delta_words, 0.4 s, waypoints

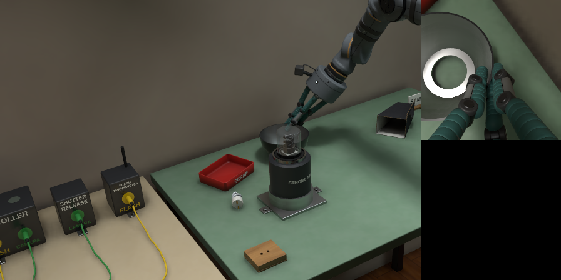R 165 678 1373, -63 77 10, -45 -46 77, 8. Camera 1538, -5 45 89, 99 10 0

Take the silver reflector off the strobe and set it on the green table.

R down 2 near 1 ccw 1 open 17
